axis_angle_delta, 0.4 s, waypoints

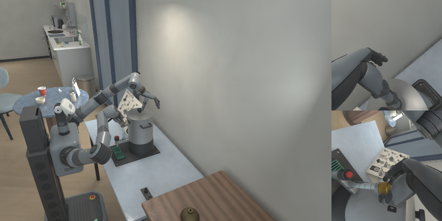R 431 20 269, 57 6 -82, -12 99 0, 33, tips 16 22 123, 26 72 125, 6 71 124, -13 40 63. L 631 -24 380, 0 0 -100, -100 0 0, 96, tips 17 13 122, 29 -106 123, 6 -107 125, -18 -107 121. Base. Camera 174 -1391 1115, 34 82 -46, 93 -38 2

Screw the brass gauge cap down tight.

right position: 0.1 -0.2 0.1; rotation: 0.01 0.01 1.00 29.2; gripper: 3.3; thumb: 0.1 0.0 -0.1; index: 0.0 0.0 0.0; middle: 0.0 0.1 0.1; ring: 0.0 0.0 0.3
left position: 0.0 0.0 0.0
base: 0.0 0.0 0.0
